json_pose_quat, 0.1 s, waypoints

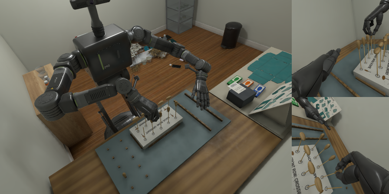R 503 -40 196, 10 -4 -99, 84 54 7, 4, tips 15 37 124, 24 52 125, 6 60 125, -10 43 56, -22 42 51. L 519 241 115, 3 -55 -84, -81 47 -34, 29, tips 56 -104 74, 27 -143 97, 4 -153 102, -18 -145 97, -40 -123 85. Base. Camera 929 -308 878, -59 35 -72, 60 80 -10
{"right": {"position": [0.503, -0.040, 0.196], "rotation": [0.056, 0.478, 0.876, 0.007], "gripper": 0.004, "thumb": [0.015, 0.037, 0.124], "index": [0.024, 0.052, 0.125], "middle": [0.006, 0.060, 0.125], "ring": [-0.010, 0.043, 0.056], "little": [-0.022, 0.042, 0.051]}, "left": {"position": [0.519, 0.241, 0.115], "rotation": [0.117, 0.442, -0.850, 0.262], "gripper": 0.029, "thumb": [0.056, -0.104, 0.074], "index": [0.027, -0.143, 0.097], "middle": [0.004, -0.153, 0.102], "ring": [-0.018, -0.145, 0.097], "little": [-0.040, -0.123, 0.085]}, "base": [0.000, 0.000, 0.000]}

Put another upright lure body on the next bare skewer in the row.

{"right": {"position": [0.503, -0.040, 0.197], "gripper": 0.000, "thumb": [0.016, 0.037, 0.124], "index": [0.023, 0.052, 0.125], "middle": [0.005, 0.060, 0.125], "little": [-0.021, 0.042, 0.051]}, "left": {"position": [0.520, 0.241, 0.115], "rotation": [0.114, 0.444, -0.849, 0.261], "gripper": 0.030, "thumb": [0.056, -0.104, 0.075], "ring": [-0.018, -0.145, 0.098], "little": [-0.040, -0.123, 0.086]}}
